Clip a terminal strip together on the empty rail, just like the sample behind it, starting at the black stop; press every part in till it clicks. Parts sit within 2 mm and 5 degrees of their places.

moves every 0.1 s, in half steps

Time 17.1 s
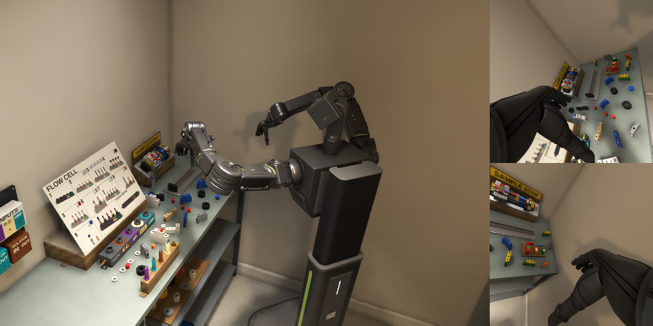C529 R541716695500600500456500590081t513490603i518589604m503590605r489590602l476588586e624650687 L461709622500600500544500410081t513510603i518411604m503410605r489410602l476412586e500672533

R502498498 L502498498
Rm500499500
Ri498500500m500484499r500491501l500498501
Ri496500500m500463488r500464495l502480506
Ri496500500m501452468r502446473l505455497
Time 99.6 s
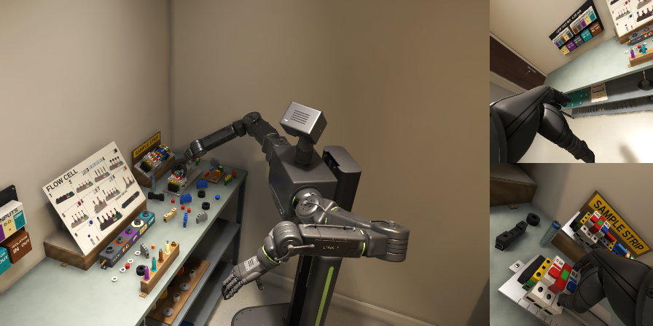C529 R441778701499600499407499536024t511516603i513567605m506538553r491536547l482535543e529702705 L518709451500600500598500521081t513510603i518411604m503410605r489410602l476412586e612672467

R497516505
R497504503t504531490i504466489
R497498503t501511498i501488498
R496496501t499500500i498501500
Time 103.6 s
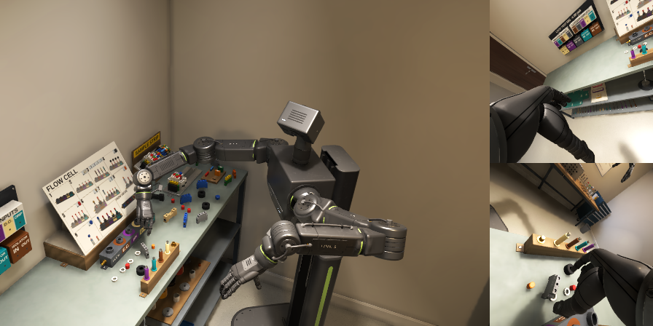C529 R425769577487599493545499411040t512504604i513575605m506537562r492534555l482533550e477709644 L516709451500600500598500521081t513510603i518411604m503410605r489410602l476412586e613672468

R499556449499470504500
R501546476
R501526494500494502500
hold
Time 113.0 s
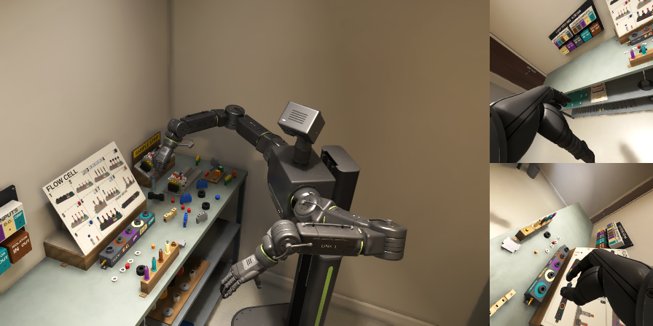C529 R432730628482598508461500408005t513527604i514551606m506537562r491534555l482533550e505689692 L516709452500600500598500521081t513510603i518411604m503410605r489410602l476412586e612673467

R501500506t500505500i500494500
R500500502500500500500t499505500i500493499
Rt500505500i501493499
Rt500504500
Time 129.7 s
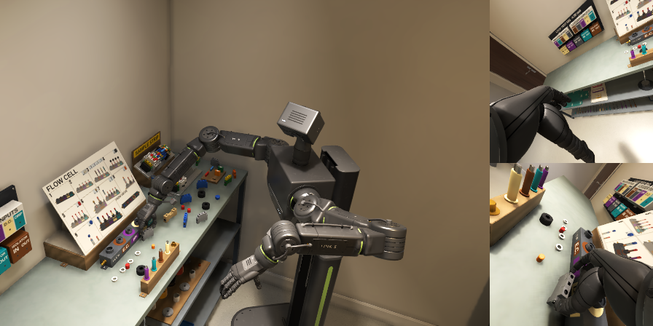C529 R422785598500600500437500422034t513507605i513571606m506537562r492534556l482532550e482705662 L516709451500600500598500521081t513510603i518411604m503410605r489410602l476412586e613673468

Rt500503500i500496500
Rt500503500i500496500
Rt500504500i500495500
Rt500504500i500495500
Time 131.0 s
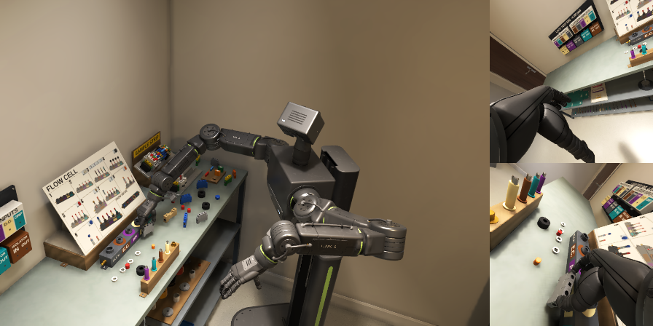C529 R422778598500600500437500423025t512512605i513563605m506537557r492533552l483533546e483701664 L516709451500600500598500521081t513510603i518411604m503410605r489410602l476412586e613673468

R505364513500504500500m500500497r500500498l500500498
R507356524500508500500
R510356537500512500500
R512362556500516500500t502519496m500501498r500501498l500501499e542438552
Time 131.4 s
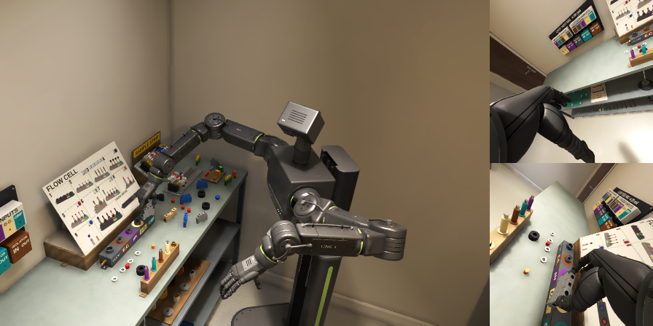C529 R422756601500600500434500425025t512512605i513563605m506537554r492533550l482533545e486690671 L516709451500600500598500521081t513510603i518411604m503410605r489410602l476412586e613673468

R517370573500522500500
R521384593500528498500
R523398608500534498500
R526414623500538498500
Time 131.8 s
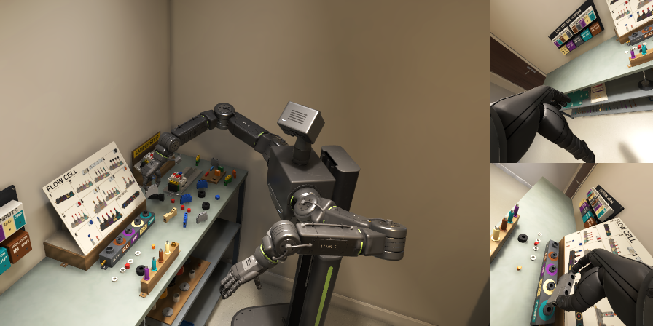C529 R424739612500600500426500433026t513513604i513564605m506538553r492534548l482534544e495682681 L516709451500600500598500521081t513510603i518411604m503410605r489410602l476412586e613672468

R528430633500542500500r500501499l500501499
R529444639500544500500e583506571
R530458644500546500500e583518568
R531470646500548498500e581528561
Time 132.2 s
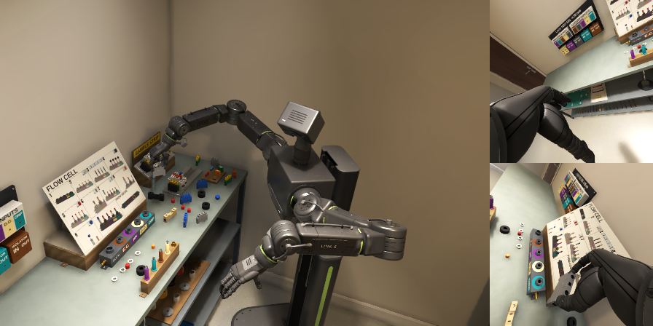C529 R429727635499600499411499454026t513513604i513564605m506538553r492535548l482535543e508683693 L516709451500600500598500521081t513510603i518411604m503410605r489410602l476412586e612673467

R531480648500548498500r499501499e580540557
R530490650500548498500e577546550
R530500650500548498500
R530512650500548498500
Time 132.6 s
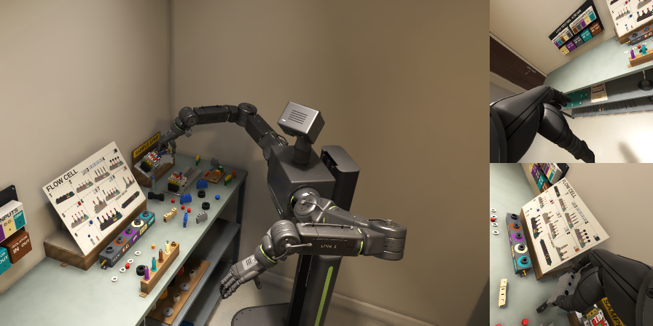C529 R433725658500600499402499478026t513513604i513564605m506538553r491536547l482535543e521690702 L516709452500600500598500521081t513510603i518411604m503410605r489410602l476412586e612673467

R531522648502550500500
R531534646502548500500
R532546644502548500500
R529562637500544498500
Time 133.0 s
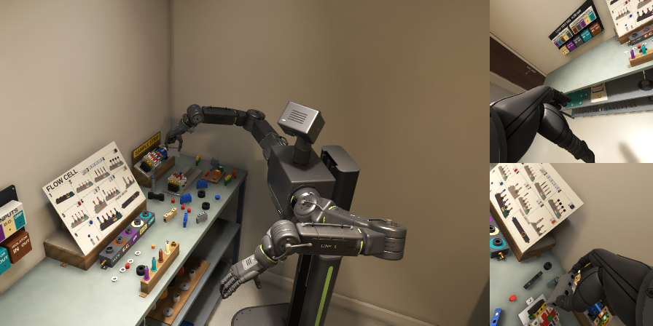C529 R438729681499600499400499504026t513513604i513564605m506538553r491536547l482535543e531699706 L516709452500600500598500521081t513510603i518411604m503410605r489410602l476412586e612673467

R529578629500542498500
R526596614502536498500
R522612597502532500500
R518626578502524500500
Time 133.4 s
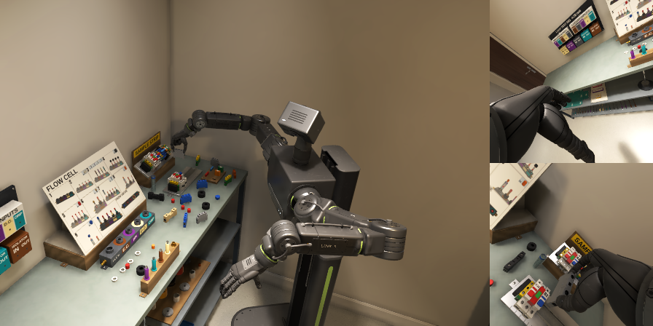C529 R441743700500600499403500525026t513513604i513564605m506538553r491536547l482535543e538705707 L516709452500600500598500521081t513510603i518411604m503410605r489410602l476412586e612673467

R514634556502518500500
R510638537502512500500
R507634522502508500500e476486499
R506620511e466482497
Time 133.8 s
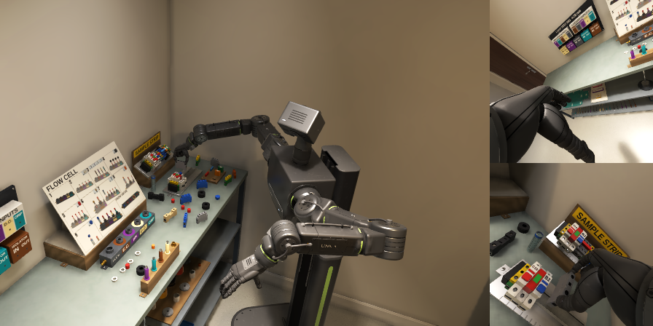C529 R443764708500600500406500533026t513513604i513564605m506538553r491536547l482535543e538705707 L516709452500600500598500521081t513510603i518411604m503410605r489410602l476412586e612673467

R505596503
R504568501
hold
hold
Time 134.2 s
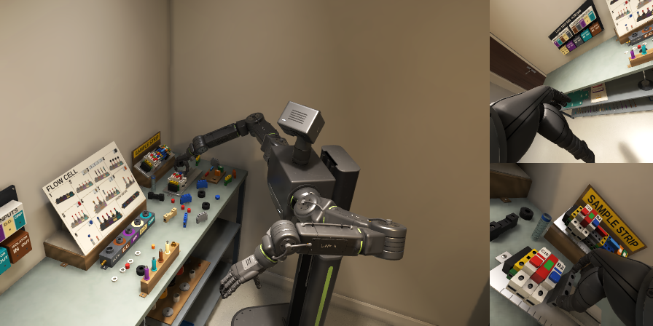C529 R443778708500600500406500534026t513513604i513564605m506538553r491536547l482535543e533703707 L516709452500600500598500521081t513510603i518411604m503410605r489410602l476412586e612673467

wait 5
R502498498
hold
hold
hold
Rt503519497
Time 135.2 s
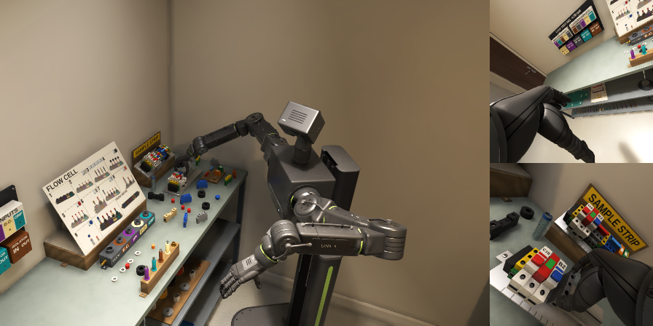C529 R443778708500600500406500534026t513513604i513564605m506538553r491536547l482535543e533703706 L516709452500600500598500521081t513510603i518411604m503410605r489410602l476412586e612673467

hold
hold
R497502493500502500500
R495506487502504500500
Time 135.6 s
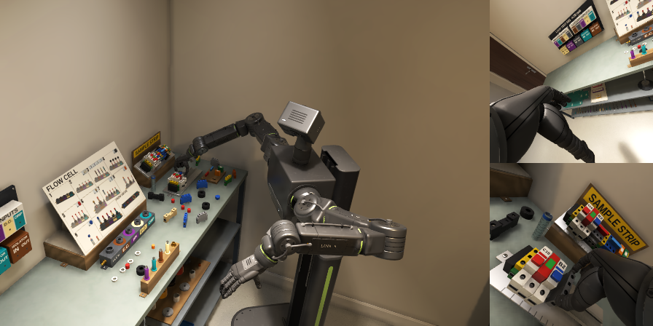C529 R443778708500600500406500534026t514513605i513563605m506538553r491536547l482535543e533703706 L516709452500600500598500521081t513510603i518411604m503410605r489410602l476412586e612673467

R493508484
R494510482
R495508485
R498506489t500519496
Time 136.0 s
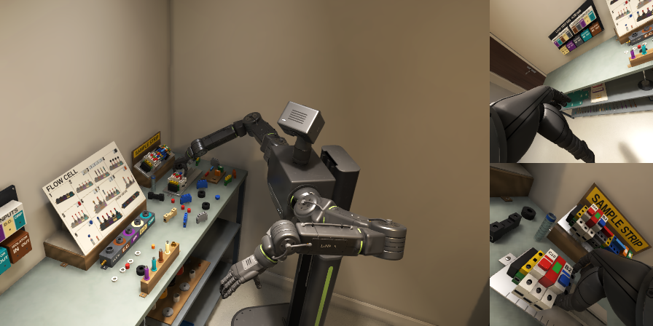C529 R442780705500600501407499536026t514513605i513563605m506538553r491536547l482535543e531702706 L516709452500600500598500521081t513510603i518411604m503410605r489410602l476412586e612673467

R500508492
R501510496
R500512498
R500512498
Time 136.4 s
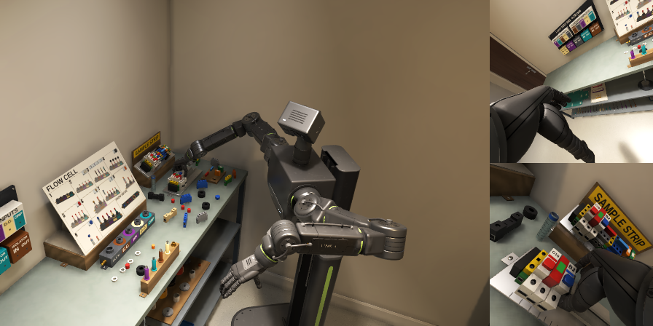C529 R442781705500600501407499536025t512513604i513564605m506538553r491536547l482535543e529702705 L516709452500600500598500521081t513510603i518411604m503410605r489410602l476412586e612673467

R500510498
Rt505519497
hold
hold
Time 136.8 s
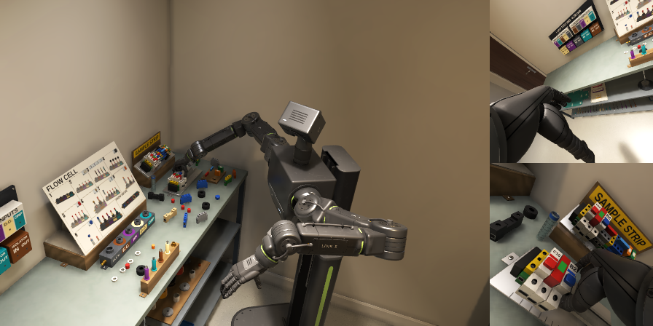C529 R442782705499600501407499536025t511513604i513564605m506538553r491536547l482535543e529702705 L517709452500600500598500521081t513510603i518411604m503410605r489410602l476412586e612673467

R502512500t505523495i502477494
R502518500t506536488i505466487r500500501
R502524502t507541484i506461482
R503528503t508543483i508460482
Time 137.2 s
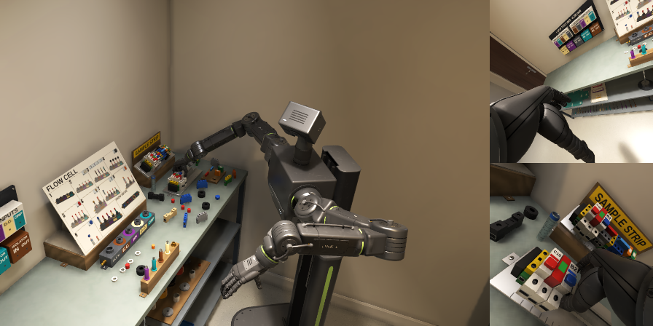C529 R442782704499600501407499535025t511514604i512563605m506538553r491536548l482535543e529702705 L517709451500600500598500521081t513510603i518411604m503410605r489410602l476412586e612672467

R503532505t506542483i508459481r500501499
R501532504
R501532506
hold
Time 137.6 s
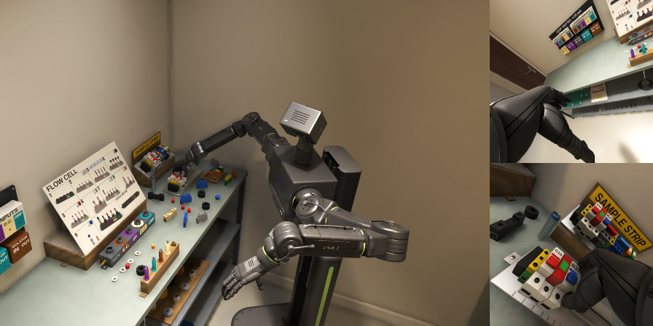C529 R442782704498600501407498536023t510516604i511565605m506538553r491536547l482535543e528702705 L518709451500600500598500521081t513510603i518411604m503410605r489410602l476412586e612672467

hold
R498518508
R497506505t505531490i506466489
R497502505t502511498i502487498
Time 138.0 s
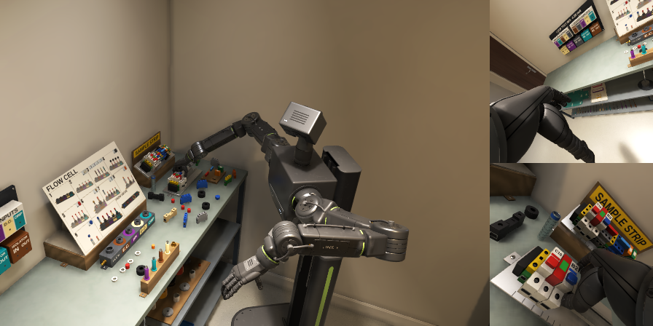C529 R442782704499600500407499536023t510516604i511565605m506538553r491536547l482535543e529702705 L517709451500600500598500521081t513510603i518411604m503410605r489410602l476412586e612673467

R497498503t500499500i500501500
Ri500503500
Rt500500499i500504500
Rt500500499i500504500
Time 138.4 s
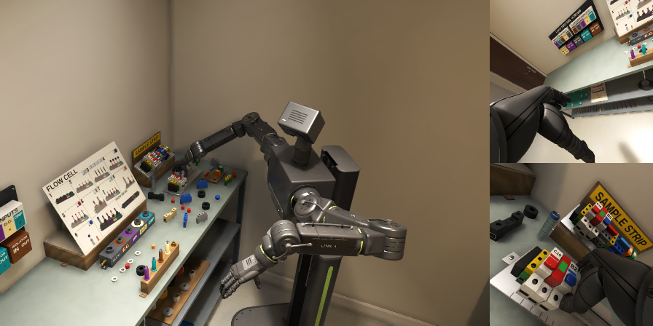C529 R442782705500600501407499536028t510512604i511567605m506538553r491536547l482535543e529702705 L516709452500600500598500521081t513510603i518411604m503410605r489410602l476412586e612673467

Rt500496500i500507500m500500501r500499501l500500501
Rt501492500i500509500m500499504r500500503l501498502
Rt502493501i501508501m500500505r500499503l500499504
R502498500t503494501i501503501m500500505r500497504l500499503
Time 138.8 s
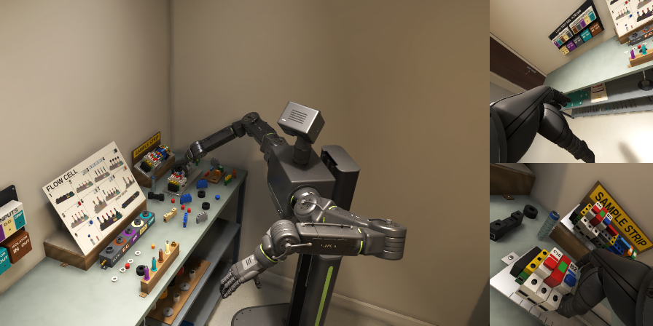C529 R441782705499600501407499536038t510506604i511576605m506537556r491536549l482533545e529702705 L516709452500600500598500521081t513510603i518411604m503410605r489410602l476412586e612673467

R502488500t503497501i501499500m500500505r500498505
R502472498t502501500i501496500m499499505r500499505l501499504
R506448489500496500500t502509500i501492500m500499503r500500503l501500503
R514424474500488500500t501499500i500501500m500499502l500500501
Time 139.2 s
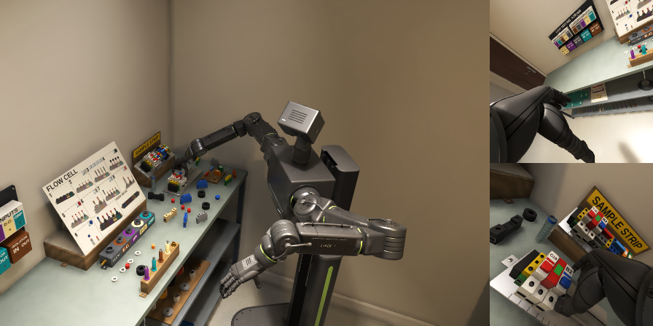C529 R442777704499600501406499535033t512508605i513571605m505537562r492534555l482533549e531702706 L516709452500600500598500521081t513510603i518411604m503410605r489410602l476412586e612673467

R526414448500476500500i500502500r500500501l500500501
R540420421500462500500t500495500
R552436397498452500500
R559452382498444500500
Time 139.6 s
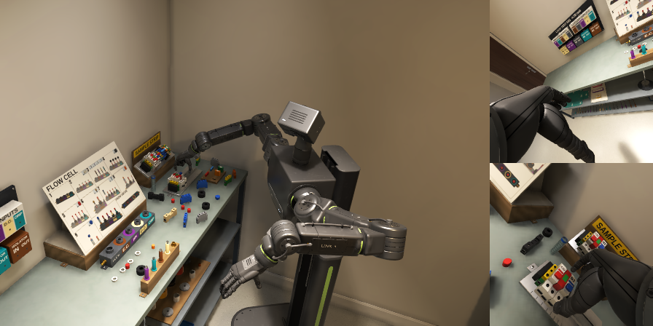C529 R448765692499600501401499516039t512504605i513575605m506536563r492534556l482533550e540703708 L516709452500600500598500521081t513510603i518411604m503410605r489410602l476412586e612673467

R563466373498440500500
R564478369498438500500
R564486367498438498500
R566494367498438498500
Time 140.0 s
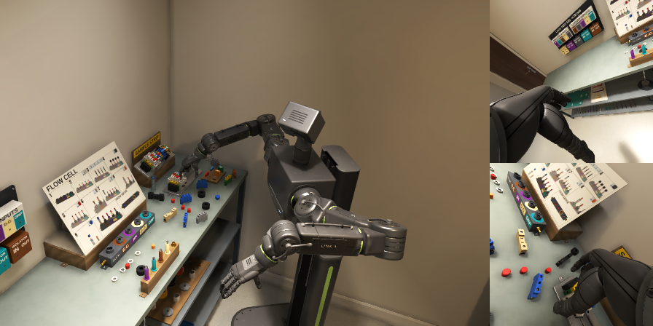C529 R457761671499600501402499483039t512504605i513575605m506536563r492534556l482533550e546704709 L516709452500600500598500521081t513510603i518411604m503410605r489410602l476412586e612673467

R566500367498438498500
R566506367498438500500
R564514367498438500500
R564524367498438498500
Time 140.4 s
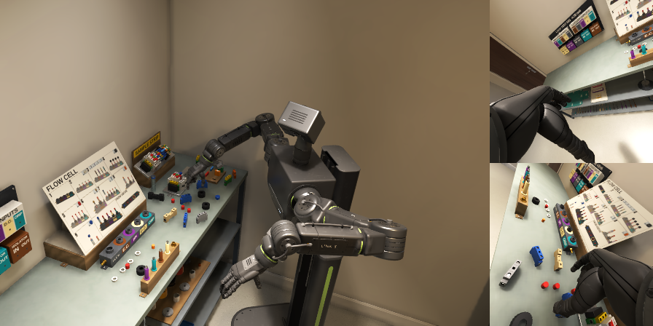C529 R466762653499600501411500455039t512504605i513575605m506536563r492534556l482533550e545703709 L516709452500600500598500521081t513510603i518411604m503410605r489410602l476412586e612673467

R560538378498442498500
R552554395498450498500
R540564423497464497500
R525564452496478499500
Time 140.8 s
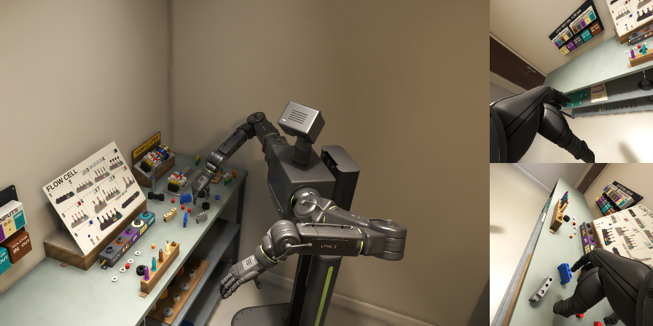C529 R475771635500600501428500430039t512504605i513575605m506536563r492534556l482533550e535702707 L516709451500600500598500521081t513510603i518411604m503410605r489410602l476412586e612673467

R513550478498488500500
R508530492
hold
hold
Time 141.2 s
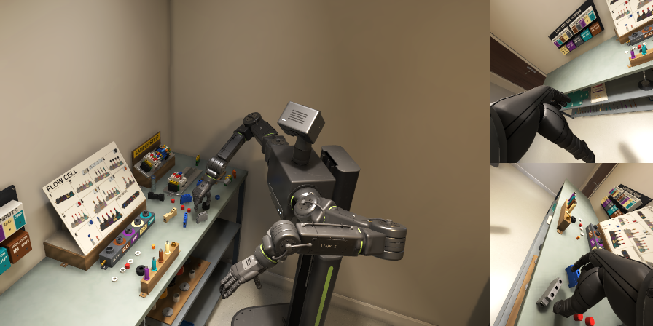C529 R476776633500600500431500428039t512504605i513575605m506536563r492534556l482533550e531702706 L516709451500600500598500521081t513510603i518411604m503410605r489410602l476412586e612673467

hold
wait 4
R502508500500506500500
R504516501500510500500
R506526499500514500500
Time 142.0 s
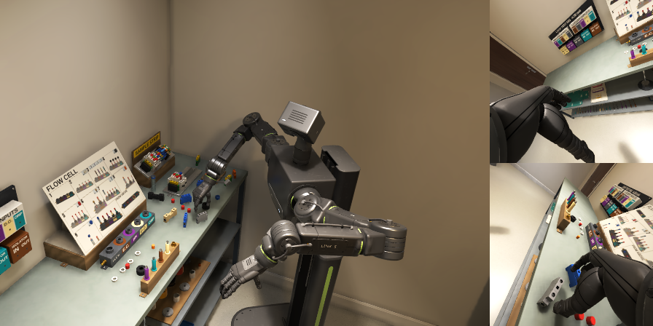C529 R476777633500600500429500429039t512504605i513575605m506536563r492534556l482533550e531703706 L516709451500600500598500521081t513510603i518411604m503410605r489410602l476412586e612673467

R506532499500512500500
R504536499500510502500
R504536501t500502500i500498500
R502530500t500505500i500495500
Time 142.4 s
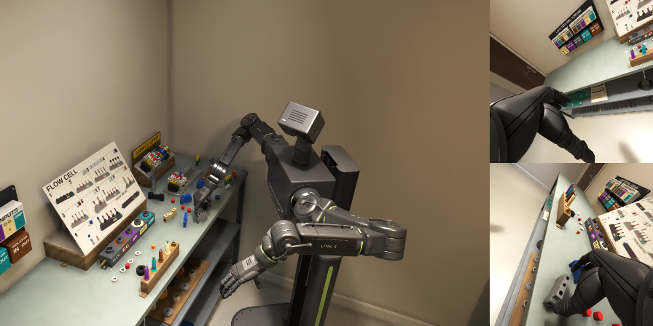C529 R477782633500600500425500434039t512504605i513574605m506536563r492534556l482533550e528703705 L516709451500600500598500521081t513510603i518411604m503410605r489410602l476412586e612673467

R502520500500502500500
R502512500t500504500i500495500
R502508500t500503500i500495500
Rt500503500i500495500
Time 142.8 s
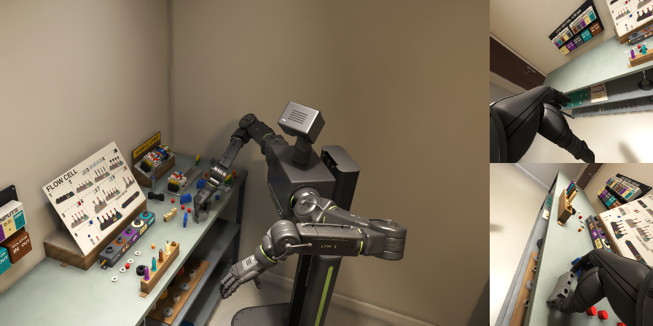C529 R477785632500600500425500434031t512509605i513568605m506536563r492534556l482533550e527704704 L516709451500600500598500521081t513510603i518411604m503410605r489410602l476412586e612673467

Rt500504500i500495500
Rt500504500i500495500
Rt501500500i500499500
Rt501507499i501493499m500500499r500500499
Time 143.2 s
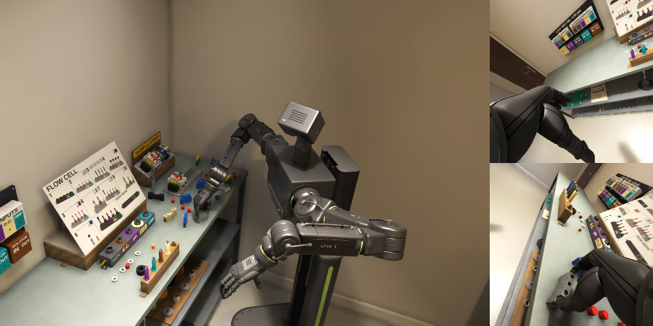C529 R477785632500600500425500434027t513510605i512565606m506536563r492534556l482533550e526704704 L516709451500600500598500521081t513510603i518411604m503410605r489410602l476412586e612673467

Rt501514498i502486497m500500497r500500497l501500498
Rt501519497i502482496
Rm500500497
R502490500t501519497i502481496m500500497r500500498l501500498
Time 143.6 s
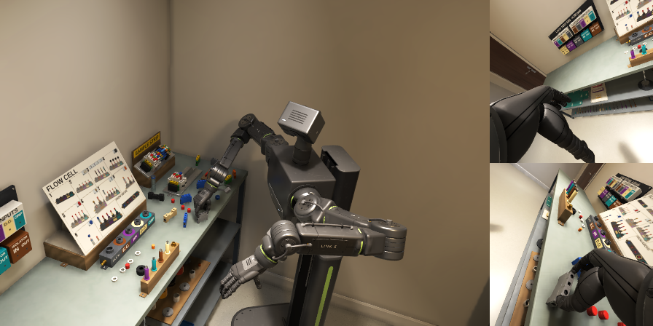C529 R477785632500600500425500434025t513512604i513563605m506536559r492534553l483533548e526704704 L516709451500600500598500521081t513510603i518411604m503410605r489410602l476412586e612673467

R502472500r500500498
R502444502m500500497r500500498l500500498
R499416504
R497394514500504500500m500500497r500500498l500500498
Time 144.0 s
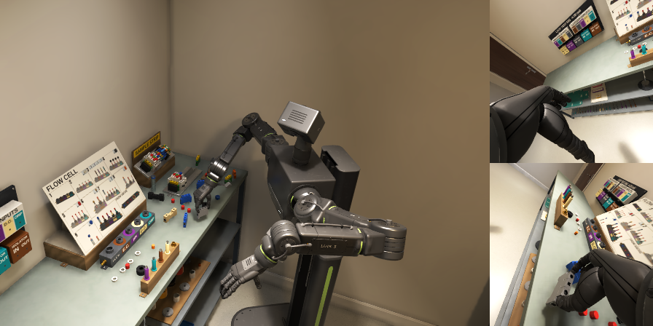C529 R476776633500600500424500435025t513512605i513563605m506536556r492533551l482533546e530703706 L516709451500600500598500521081t513510603i518411604m503410605r489410602l476412586e612673467

R492378527500510500500
R484376546500518500500
R475384566500526500500m500501498r500501498l500501499e571500512
R466400587500534500500e564508508
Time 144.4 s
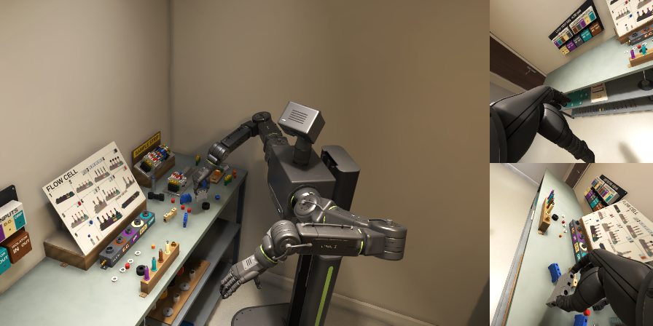C529 R473757640500600500418500443025t512512605i513563605m506537553r492534549l482533544e541701708 L516709451500600500598500521081t513510603i518411604m503410605r489410602l476412586e612673467

R460418606498540500500
R456438617498546500500
R452452627500548500500
R447466630502550500500
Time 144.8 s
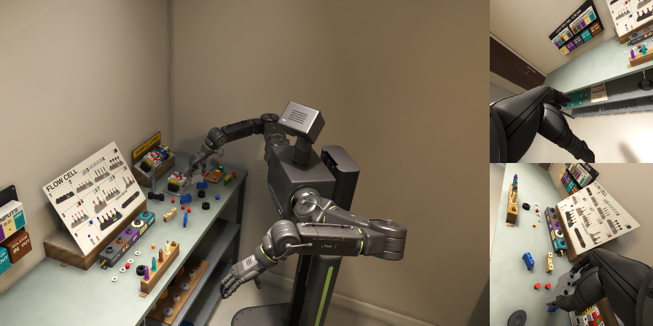C529 R466747658500600499407500464026t512512605i513563605m506537553r492534548l482534544e549702709 L516709452500600500598500521081t513510603i518411604m503410605r489410602l476412586e612673467

R446478633502552500500
R446490633502554500500
R445500635502554500500e492506498
R446512633502554500500e486506499
